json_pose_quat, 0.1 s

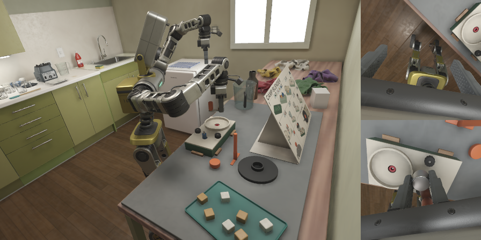R 436 -208 1156, 0 0 -100, -3 -100 0, 27. L 376 145 1311, 0 0 -100, 0 -100 0, 110. Base. Camera 383 -1108 1589, -15 87 -47, 99 10 -12
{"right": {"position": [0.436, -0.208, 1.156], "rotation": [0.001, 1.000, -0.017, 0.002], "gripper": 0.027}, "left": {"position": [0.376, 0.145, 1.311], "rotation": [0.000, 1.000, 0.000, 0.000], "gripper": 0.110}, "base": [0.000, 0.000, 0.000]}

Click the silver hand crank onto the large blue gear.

{"right": {"position": [0.395, -0.218, 1.133], "rotation": [-0.001, 0.976, 0.217, 0.001], "gripper": 0.000}}
